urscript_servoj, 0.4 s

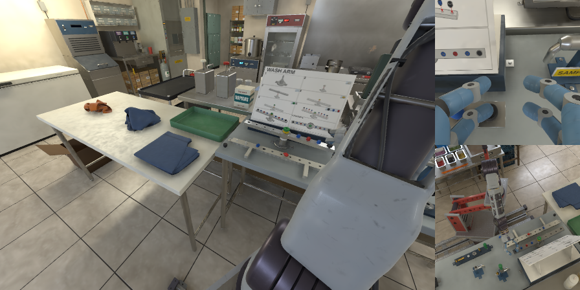R joints 76 28 120 -36 -21 114, 499 -622 983, 39 -67 -63, -87 -50 -1, 38, tips 18 -27 147, 18 27 147, -18 27 146, -18 -26 145. Torso joints 403. Base. Head -31 37. Camera 289 146 1389, 69 -41 -60, -52 -86 0
servoj([1.3202, 0.4889, 2.0913, -0.6251, -0.3747, 1.9923])
rq_move(178)
set_thumb([0.018, -0.027, 0.147])
set_index([0.018, 0.027, 0.147])
set_middle([-0.018, 0.027, 0.146])
set_ring([-0.018, -0.026, 0.145])
set_torso([0.403])
set_base([0.000, 0.000, 0.0000])
set_head([-0.5414, 0.6432])

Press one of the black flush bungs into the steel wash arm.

servoj([1.3229, 0.4441, 2.1012, -0.6755, -0.3462, 2.0259])
rq_move(195)
set_thumb([0.018, -0.022, 0.147])
set_index([0.018, 0.022, 0.147])
set_middle([-0.018, 0.023, 0.146])
set_ring([-0.018, -0.023, 0.146])
set_base([0.000, 0.000, 0.0003])
